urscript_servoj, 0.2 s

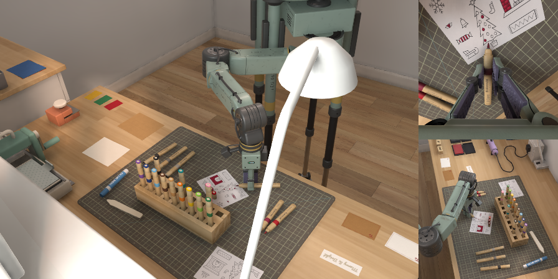R joints 98 94 -87 112 95 -92 -67, 568 -304 23, 0 0 -100, -99 15 0, 15. Torso joints 563. Camera 1405 -459 871, -78 4 -62, 10 99 -7
servoj([1.7080, 1.6334, -1.5153, 1.9588, 1.6506, -1.6013, -1.1712])
rq_move(224)
set_torso([0.563])

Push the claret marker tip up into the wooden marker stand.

servoj([1.7090, 1.6442, -1.5081, 1.9750, 1.6324, -1.5985, -1.1735])
rq_move(255)
